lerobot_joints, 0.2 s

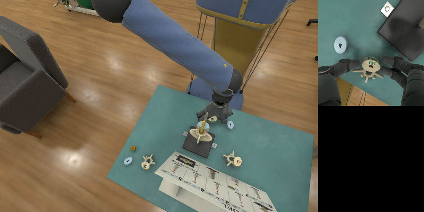R joints 92 -4 -128 107 -53 -8 -116, 514 150 21, -1 0 -100, 70 -72 0, 52, tips 0 -38 162, 15 37 164, -15 36 163. Torso joints 755. Base. Camera 927 216 871, -34 -36 -87, -57 81 -11
{"j1.pos": 92.3, "j2.pos": -4.1, "j3.pos": -127.8, "j4.pos": 107.5, "j5.pos": -53.0, "j6.pos": -8.1, "j7.pos": -116.2, "grip.pos": 34, "thumb_x.pos": 0.0, "thumb_y.pos": -38.0, "thumb_z.pos": 162.1, "index_x.pos": 15.2, "index_y.pos": 36.8, "index_z.pos": 163.7, "middle_x.pos": -15.2, "middle_y.pos": 36.3, "middle_z.pos": 163.1, "t1.pos": 755.0, "forward.pos": 0.0, "left.pos": 0.0, "turn_left.pos": 0.0}

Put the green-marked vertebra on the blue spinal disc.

{"j1.pos": 91.5, "j2.pos": -4.3, "j3.pos": -128.3, "j4.pos": 106.9, "j5.pos": -52.6, "j6.pos": -8.9, "j7.pos": -116.5, "grip.pos": 34, "thumb_x.pos": 0.0, "thumb_y.pos": -38.0, "thumb_z.pos": 162.1, "index_x.pos": 15.2, "index_y.pos": 36.8, "index_z.pos": 163.6, "middle_x.pos": -15.2, "middle_y.pos": 36.0, "middle_z.pos": 163.1, "t1.pos": 754.4, "forward.pos": 0.0, "left.pos": 0.0, "turn_left.pos": 0.0}
